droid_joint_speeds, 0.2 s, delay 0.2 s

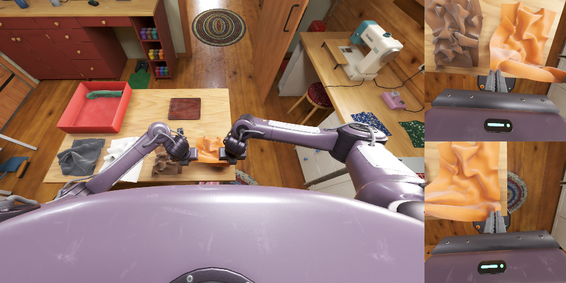R joints 53 32 -89 100 -72 -39 150, 357 -82 152, 11 1 -99, 4 -100 -1, 2. L joints 15 30 -42 104 -82 -61 127, 355 111 156, 16 -5 -99, 3 -100 6, 3. Torso joints 944. Base. Head 0 63. Camera 93 0 839, 47 0 -89, 0 -100 0

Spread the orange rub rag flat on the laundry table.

[0.56, 0.05, -0.22, 0.22, -0.04, 0.30, 0.29, 0.97, 1.01, 0.22, -0.83, 0.23, -0.03, 0.48, 0.72, 0.97, 0.000, 0.000, 0.000, 0.00, 0.00, 0.00]
